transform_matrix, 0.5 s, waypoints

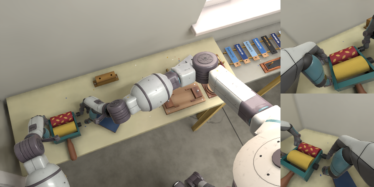R 717 197 40, 9 49 -87, 98 -20 -1, 16, tips 21 32 153, 23 84 155, 9 54 93. L 772 371 41, -3 -14 -99, -97 25 -1, 56, tips 20 -20 154, 29 -96 155, 6 -96 155. Base. Camera 312 326 1237, 24 -32 -91, -66 -74 8
right matrix: 0.177 0.980 0.092 0.717 0.851 -0.199 0.485 0.197 0.494 -0.008 -0.870 0.040; gripper: 0.016; thumb: 0.021 0.032 0.153; index: 0.023 0.084 0.155; middle: 0.009 0.054 0.093
left matrix: -0.250 -0.968 -0.031 0.772 -0.957 0.251 -0.142 0.371 0.146 -0.005 -0.989 0.041; gripper: 0.056; thumb: 0.020 -0.020 0.154; index: 0.029 -0.096 0.155; middle: 0.006 -0.096 0.155
base: 0.000 0.000 0.000

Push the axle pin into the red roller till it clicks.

right matrix: 0.164 0.982 0.090 0.726 0.850 -0.187 0.493 0.221 0.501 -0.004 -0.865 0.040; index: 0.023 0.083 0.155
left matrix: -0.245 -0.969 -0.032 0.771 -0.958 0.247 -0.148 0.368 0.151 -0.006 -0.989 0.041; thumb: 0.024 -0.021 0.154; index: 0.031 -0.096 0.155
